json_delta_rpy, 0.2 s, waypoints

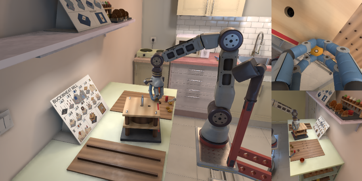R 688 -20 194, 0 -1 -100, 68 -73 0, 0, tips 19 -6 144, 18 5 145, -18 4 145, -18 -4 145. Base. Camera 552 1036 746, 22 -88 -43, -97 -25 1

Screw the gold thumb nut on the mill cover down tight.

{"arm": {"position": {"x": 0.5, "y": 1.7, "z": 2.0}, "rotation": {"roll": 0.5, "pitch": 0.0, "yaw": -32.0}, "thumb": {"thumb_x": -0.7, "thumb_y": 8.1, "thumb_z": -4.1}, "index": {"index_x": 0.0, "index_y": -15.5, "index_z": -8.7}, "middle": {"middle_x": 0.0, "middle_y": -14.8, "middle_z": -7.5}, "ring": {"ring_x": 0.0, "ring_y": 15.3, "ring_z": -8.3}}, "base": {"forward": 0.0, "left": -0.3, "turn_left": 0.0}}
